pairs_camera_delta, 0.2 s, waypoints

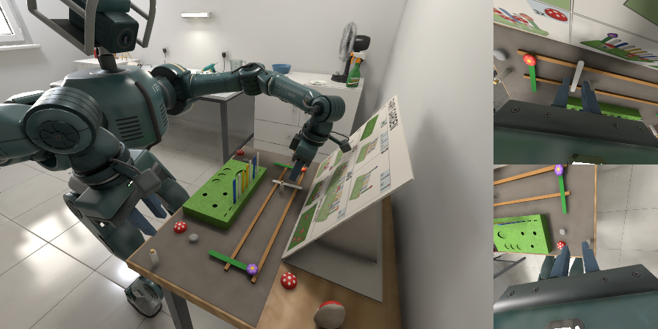R -163 98 401, 20 71 67, -28 70 -66, 24. L 139 27 665, -24 76 61, -41 49 -77, 23. Base. Camera 432, 0 -84 -54

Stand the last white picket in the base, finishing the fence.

R: position x=+0 y=+0 z=+0 | L: position x=-1 y=+5 z=+3 rotation rx=+0.0 ry=+0.1 rz=-0.1 | base forward=+0 left=+0 turn_left=+0.0
